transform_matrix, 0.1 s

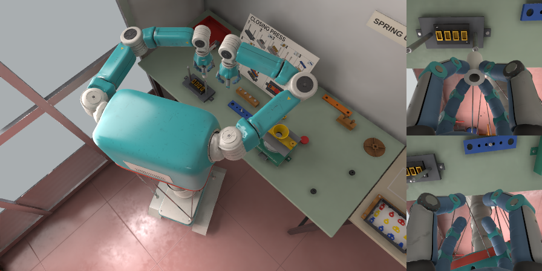R 361 -169 291, 1 0 -100, -97 -23 -1, 32, tips 0 -23 123, 23 0 123, 0 23 123, -23 0 123. L 434 -27 226, 0 0 -100, 31 -95 0, 20, tips 0 17 123, 17 0 123, 0 -16 123, -17 0 123. Base. Camera -288 -340 1258, 35 18 -92, 33 -94 -6
right matrix: 0.228 -0.974 0.007 0.361 -0.974 -0.228 0.001 -0.169 0.001 -0.007 -1.000 0.291; gripper: 0.032; thumb: 0.000 -0.023 0.123; index: 0.023 0.000 0.123; middle: 0.000 0.023 0.123; ring: -0.023 0.000 0.123
left matrix: 0.951 0.309 0.002 0.434 0.309 -0.951 0.002 -0.027 0.002 -0.001 -1.000 0.226; gripper: 0.020; thumb: 0.000 0.017 0.123; index: 0.017 0.000 0.123; middle: 0.000 -0.016 0.123; ring: -0.017 0.000 0.123
base: 0.000 0.000 0.000

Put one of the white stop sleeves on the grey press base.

right index: 0.023 0.000 0.124; ring: -0.024 0.000 0.123
left matrix: 0.951 0.309 0.001 0.434 0.309 -0.951 0.000 -0.028 0.001 0.000 -1.000 0.203; gripper: 0.005; thumb: 0.000 0.010 0.119; index: 0.007 0.000 0.118; middle: 0.000 -0.005 0.118; ring: -0.007 0.000 0.118
